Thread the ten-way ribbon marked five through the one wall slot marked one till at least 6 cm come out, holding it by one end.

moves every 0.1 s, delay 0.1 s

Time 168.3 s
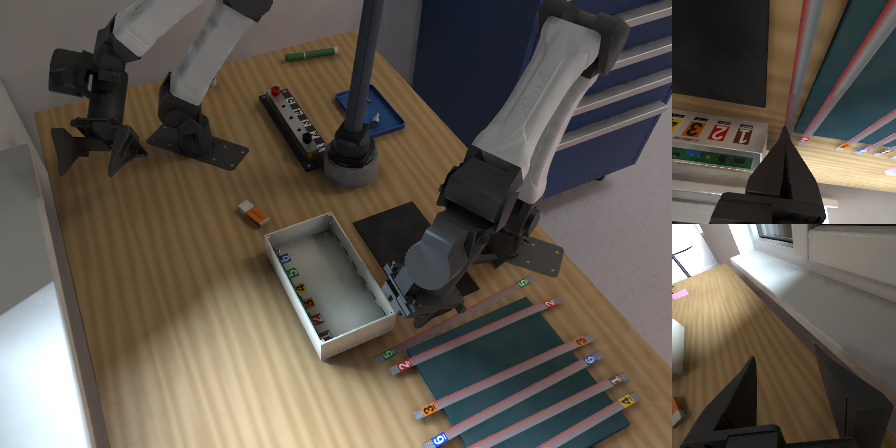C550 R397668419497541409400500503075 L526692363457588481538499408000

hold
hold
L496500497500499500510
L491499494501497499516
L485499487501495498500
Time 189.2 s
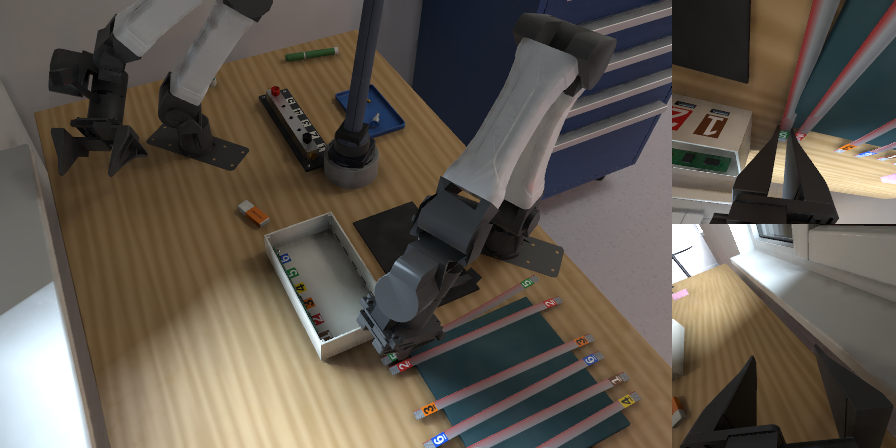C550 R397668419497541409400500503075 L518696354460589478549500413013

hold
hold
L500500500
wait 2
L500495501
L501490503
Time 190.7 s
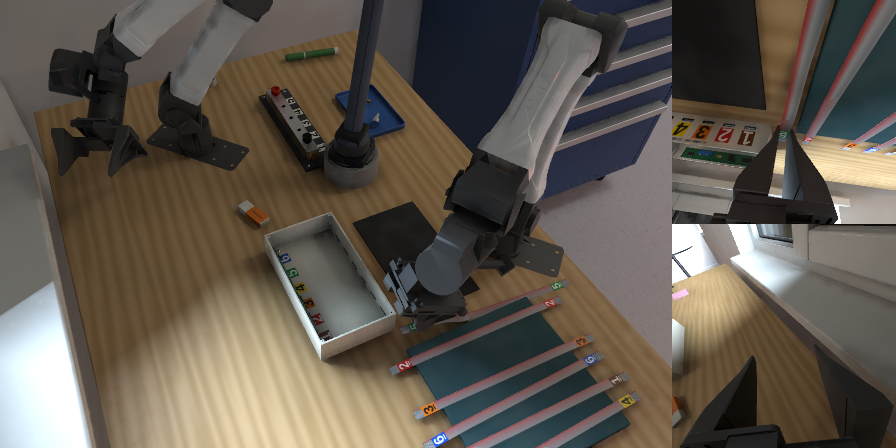C550 R397668419497541409400500503075 L527692366452587487527501404012

L496506526501502499500
L494507522500498499500
L493507516
L493504509500498500500
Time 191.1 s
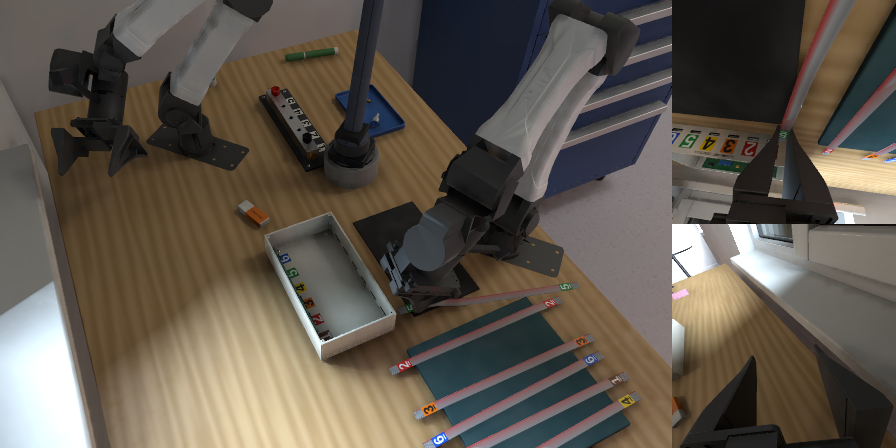C550 R397668419497541409400500503075 L525694374453588488527501404012

L492502503
L492501500
hold
L497499499
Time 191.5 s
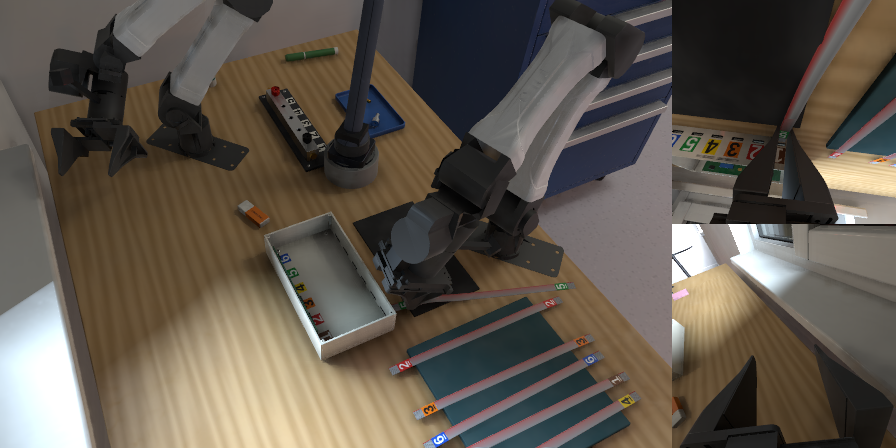C550 R397668419497541409400500503075 L523695375453588488527502404012

hold
hold
hold
L497500498498499500500
L494500497
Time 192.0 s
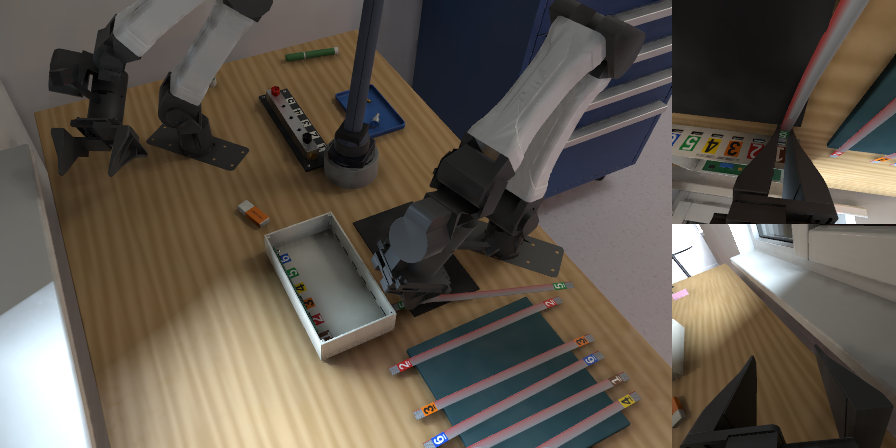C550 R397668419497541409400500503075 L523695375453588488527501404012

L493500497498498501500
L494500497
L494499496
L494499496
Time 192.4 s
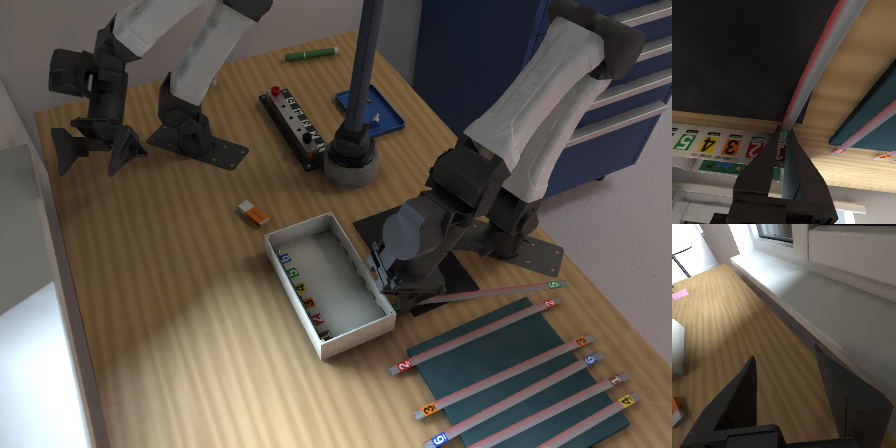C550 R397668419497541409400500503075 L520695375453587486528500404012

hold
hold
hold
L496500499498497503500
L493501498497495506500
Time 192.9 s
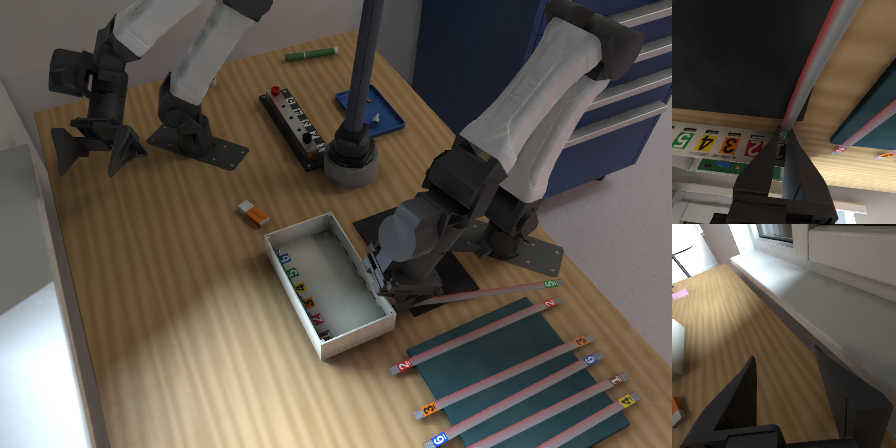C550 R397668419497541409400500503075 L519695374453587486529500404012

L492502498496493509500
L492501497496492510500
L493500497497492509500
L493499497497493508508
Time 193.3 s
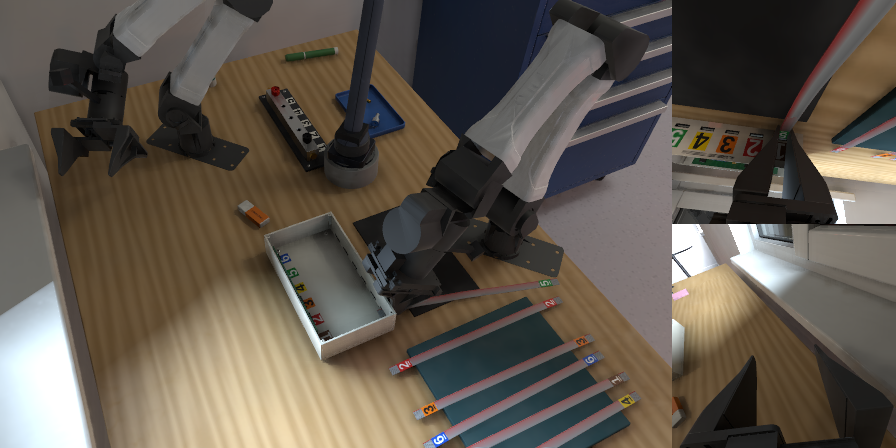C550 R397668419497541409400500503075 L517696374446581478537499407012

hold
hold
hold
hold
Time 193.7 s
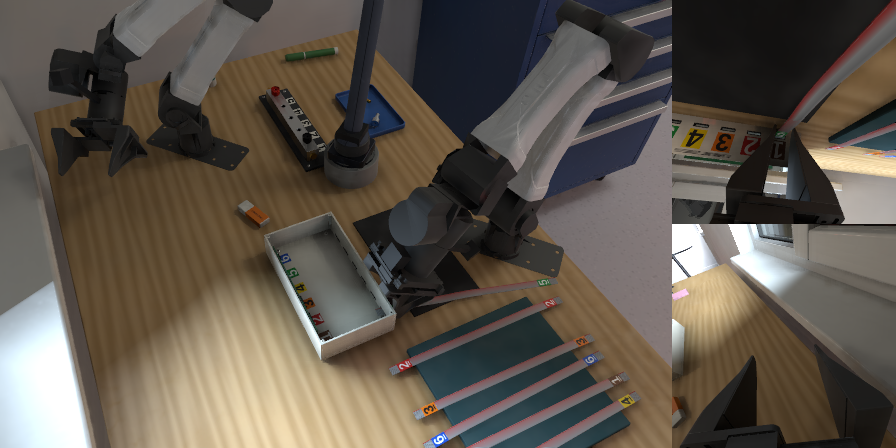C550 R397668419497541409400500503075 L517696373445579474541499409020

hold
L495493500501500501500
L496486500502500498500
L498476501505501492500
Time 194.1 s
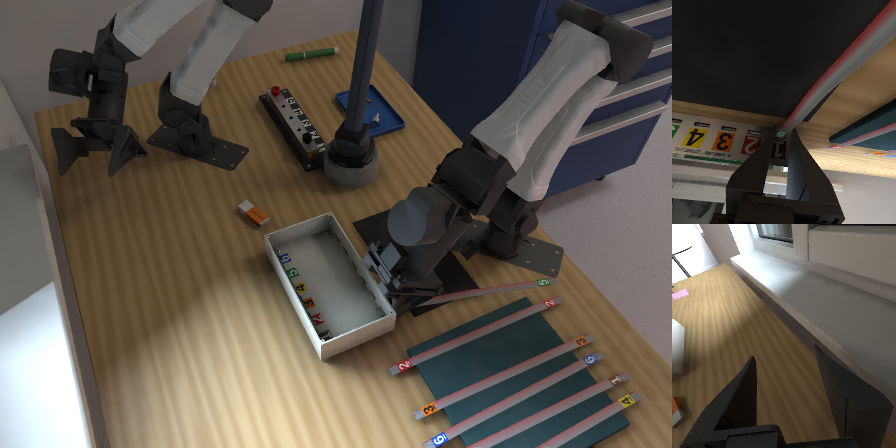C550 R397668419497541409400500503075 L517694373445580475541499409020

L500472501507501487500
L501474501508502483500
L502480500508504481500
L499486499508505480500
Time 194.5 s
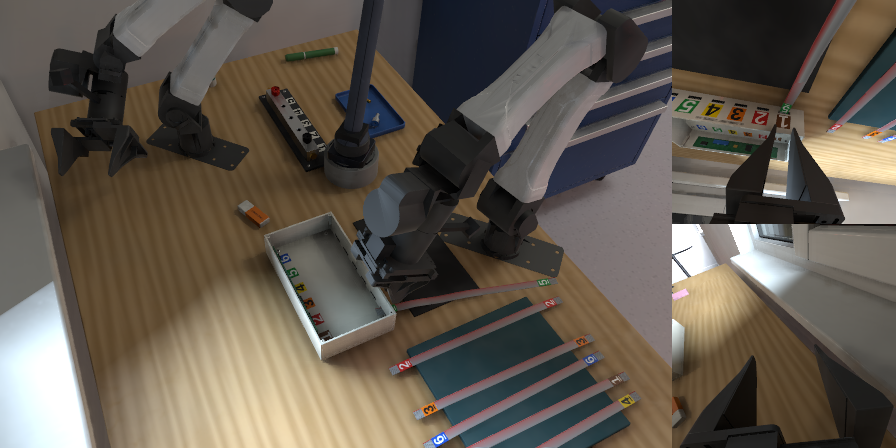C550 R397668419497541409400500503075 L516684374461591484538500407020

L496489497507506480500
L492495496507506480500
L489501495507506480500
L489513496506505480500
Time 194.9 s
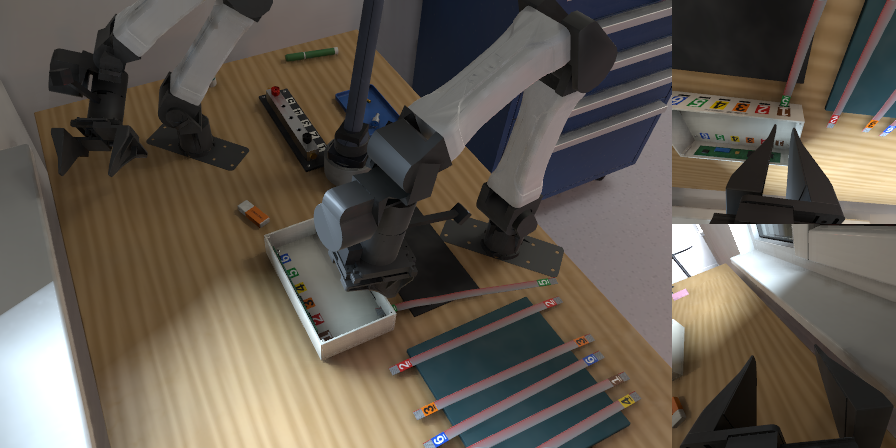C550 R397668419497541409400500503075 L513682372484599495531500405020

L491522498506503481500
L496525500504502484500
L499522501503501489500
L500513500501500494500
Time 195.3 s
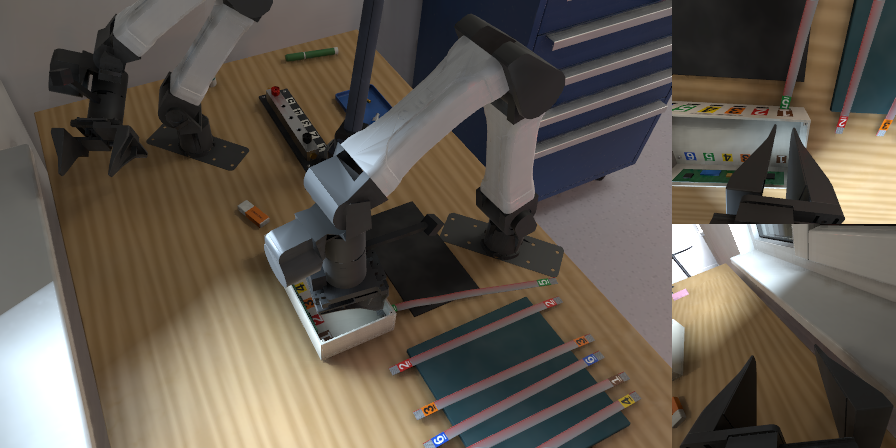C550 R397668419497541409400500503075 L510690372504600501528500404020

L500506500
hold
hold
L501504501500498499500
L501508502501496498503
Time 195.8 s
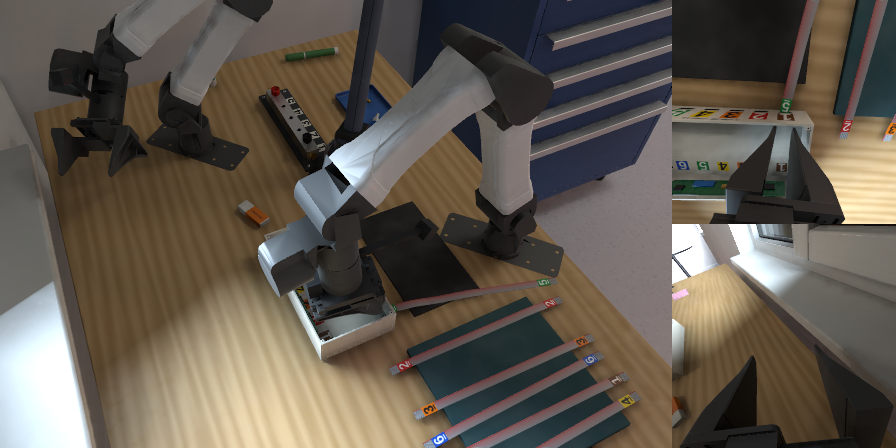C550 R397668419497541409400500503075 L510692372505600502528500404020

L501512503501496498500
L501513502500497499500
L501512501
L500510500
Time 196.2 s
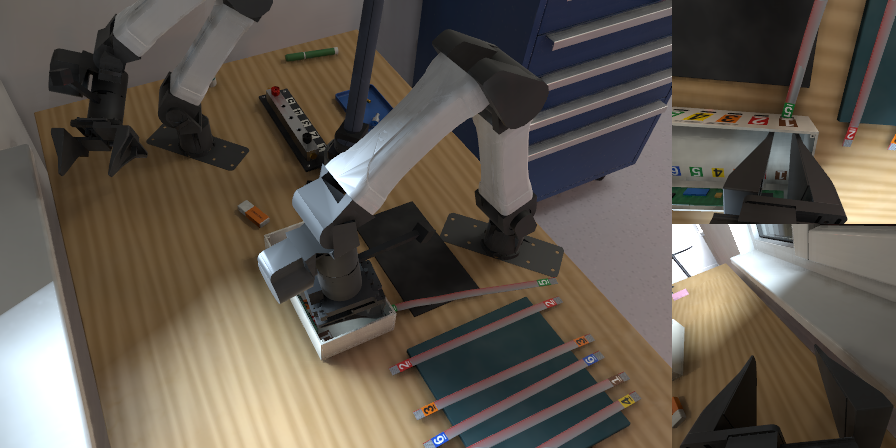C550 R397668419497541409400500503075 L511696373507600503532500405023

hold
hold
L500502500500499499496
hold
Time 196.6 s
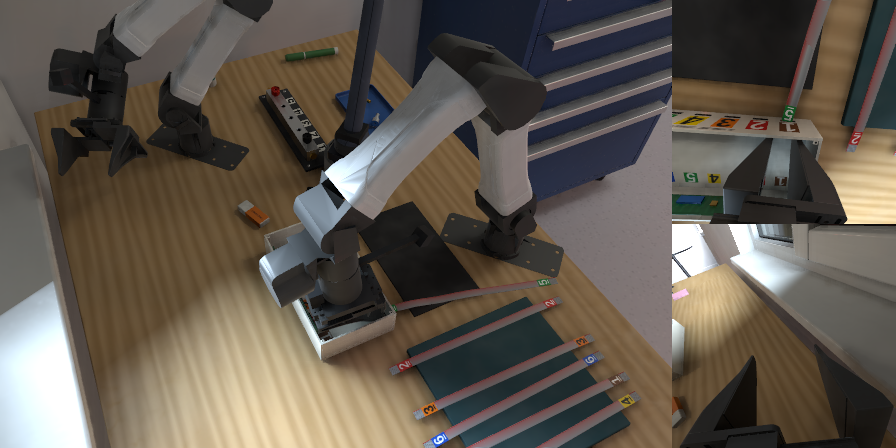C550 R397668419497541409400500503075 L511697373507600503532501405020

L500502499500499500496
hold
L500502499499500500496
hold
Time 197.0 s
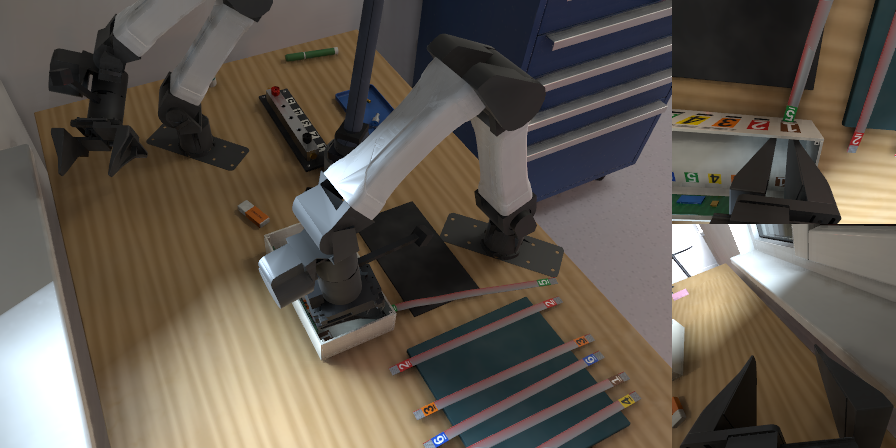C550 R397668419497541409400500503075 L511697373507600503532501405013

L500502500500499500497
hold
L499502500500500500497
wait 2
L496502499
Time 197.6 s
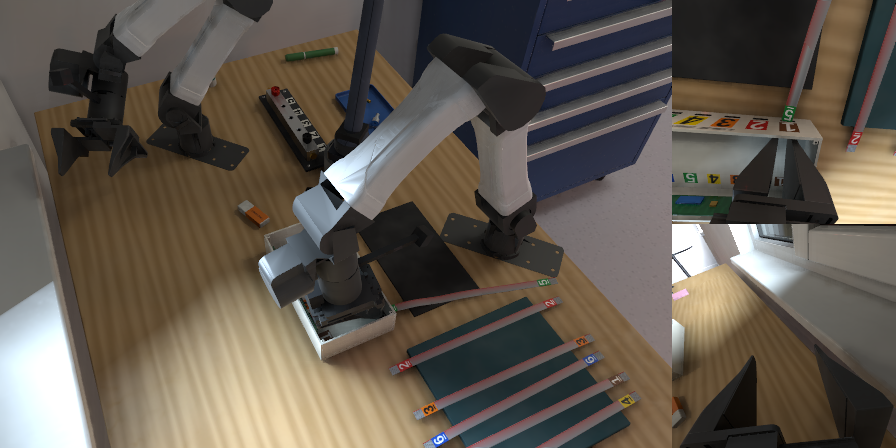C550 R397668419497541409400500503075 L511697373508600503532500405012

L493501499500501501500
L489500497500502501500
L485499496499502502500
L483498495499503503500
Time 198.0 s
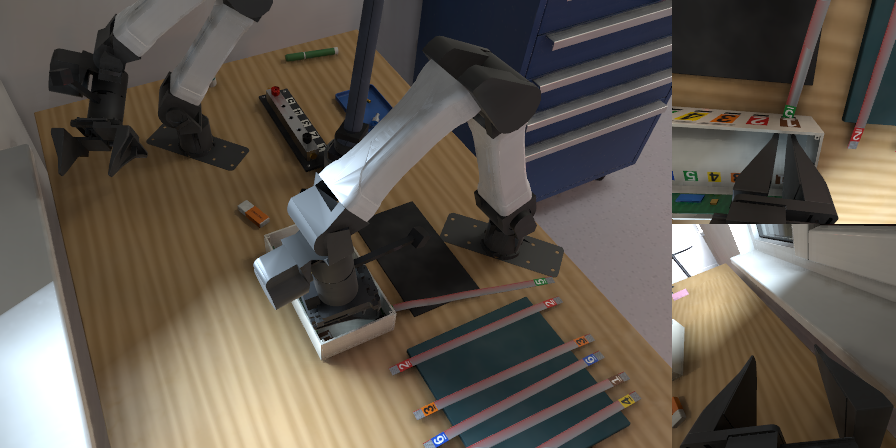C550 R397668419497541409400500503075 L508697372508600503530500405012

L483497495499503505500
L481497495498503508500
L480497495498503510500
L478496495497503512500
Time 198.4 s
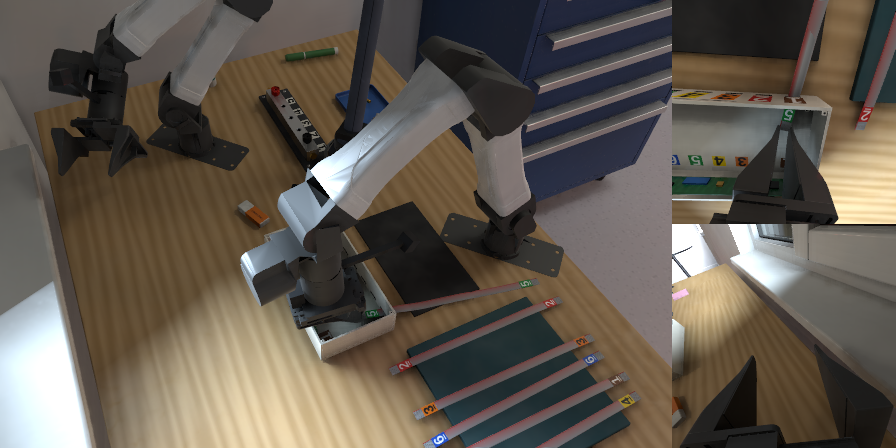C550 R397668419497541409400500503075 L502696370499600500527501404012

L478496496497503513500
L479496497497502512500
L482495497497502510500
L488496498498502507500
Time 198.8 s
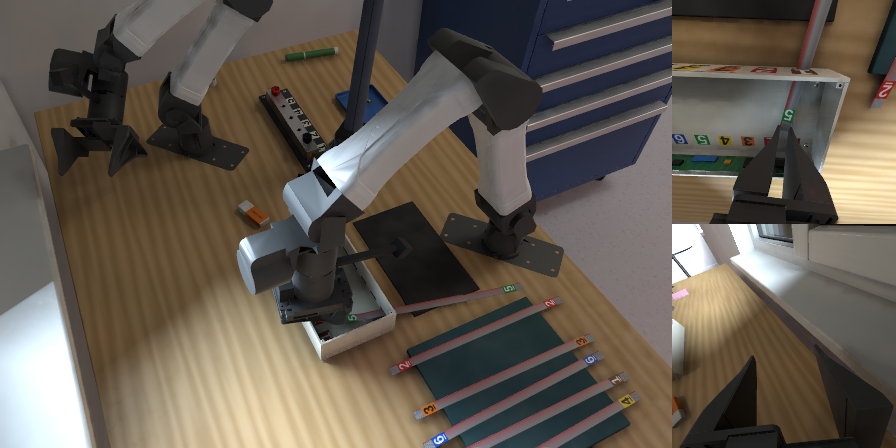C550 R397668419497541409400500503075 L494695369485599497525500403012

hold
hold
hold
L499500501500501501508
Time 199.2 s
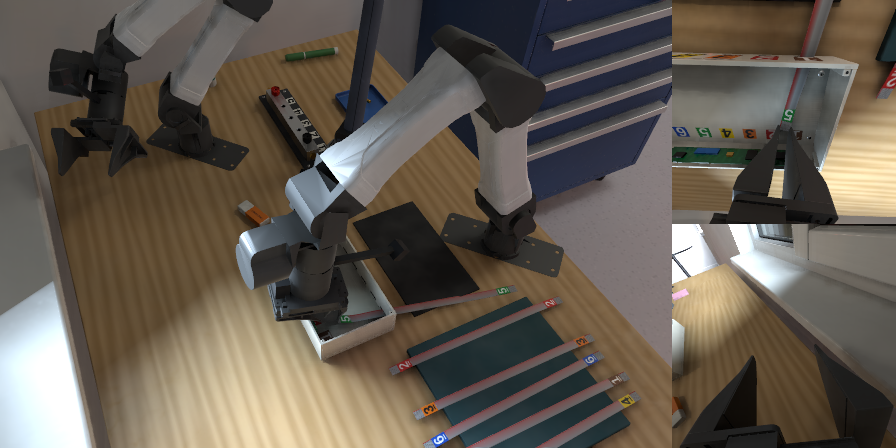C550 R397668419497541409400500503075 L493694369482598496524500403012

hold
hold
hold
L498497500500501502500
L499492500500501504500
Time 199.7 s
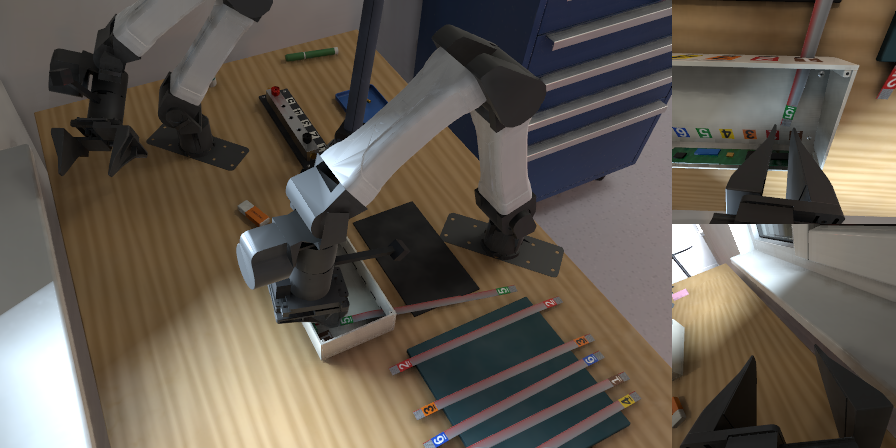C550 R397668419497541409400500503075 L493694369482598496524500403020

L500484500499500507500
L502475501497500511500
L505465501496500514522
L508458503496501515500
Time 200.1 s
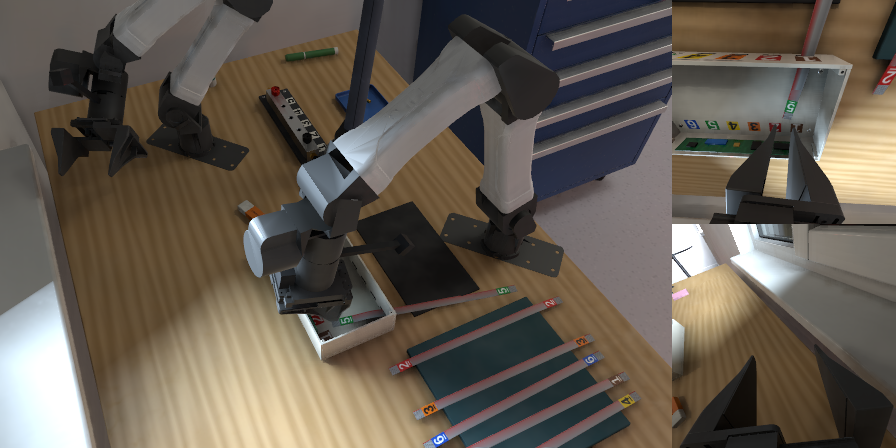C550 R397668419497541409400500503075 L494687369473596493525500403020

L511458503497501514540
L514461504497501512500
L514470505498500508511
L512479505499500505500
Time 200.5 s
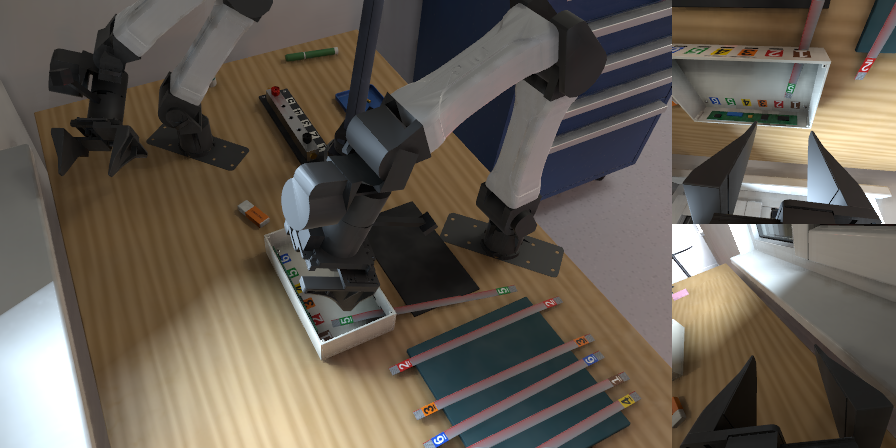C550 R397668419497541409400500503075 L498672370457590489524500403075

L508488504500501503500
L505494503
hold
L501500501500500500500
